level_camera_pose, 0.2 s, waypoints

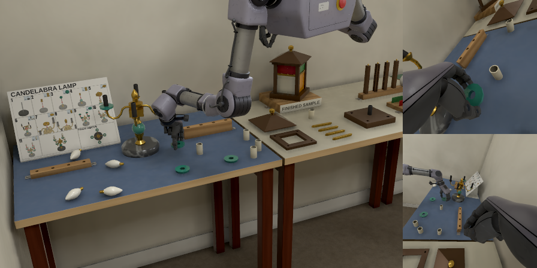R 268 455 1984, -5 94 -33, -100 -5 2, 0, tips 15 41 124, 21 52 125, 5 49 125, -12 41 60, -27 39 55. L -136 768 1686, -1 100 0, -17 0 -98, 51, tips 15 -14 124, 24 -81 125, 5 -79 125, -12 -41 58, -27 -39 53. Base. Camera 831, -2 40 92, 100 5 0
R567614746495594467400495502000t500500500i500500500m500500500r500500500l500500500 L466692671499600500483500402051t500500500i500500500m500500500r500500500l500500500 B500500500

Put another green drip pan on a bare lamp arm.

Rt501504499i500498499m500500499 L462678671499600500487500401036t500490499i500504500m500507499r500499498l500499499
